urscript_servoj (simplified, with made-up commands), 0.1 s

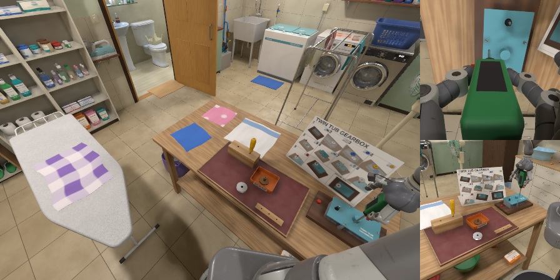R joints 74 23 26 109 -27 59 -26, 376 -393 1041, 2 1 -100, 85 -53 1, 35, tips 0 -30 175, 30 95 176, 0 28 178, -30 102 174. Torso joints 809. Base. Camera 20 170 1680, 69 11 -72, 16 -99 0
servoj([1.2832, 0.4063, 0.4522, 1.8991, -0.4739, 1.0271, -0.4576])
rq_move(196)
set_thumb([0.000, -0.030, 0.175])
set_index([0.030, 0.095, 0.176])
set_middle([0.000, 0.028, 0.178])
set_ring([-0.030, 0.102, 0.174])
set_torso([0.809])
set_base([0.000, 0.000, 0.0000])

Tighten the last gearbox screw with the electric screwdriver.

servoj([1.2698, 0.3861, 0.4559, 1.9316, -0.4569, 1.0166, -0.4281])
rq_move(221)
set_thumb([0.000, -0.007, 0.167])
set_middle([0.000, -0.007, 0.163])
set_ring([-0.030, 0.108, 0.170])
set_base([0.000, 0.000, -0.0003])
